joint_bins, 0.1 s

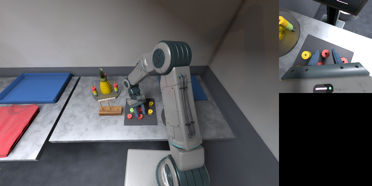R joints -12 40 20 109 -14 65 10, 396 163 67, -43 -26 -86, -51 86 -1, 43. Torso joints 506. Base. Camera 2 153 716, 67 3 -75, 4 -100 0

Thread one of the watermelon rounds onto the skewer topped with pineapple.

127 131 127 128 127 125 129 100 128 128 128 128
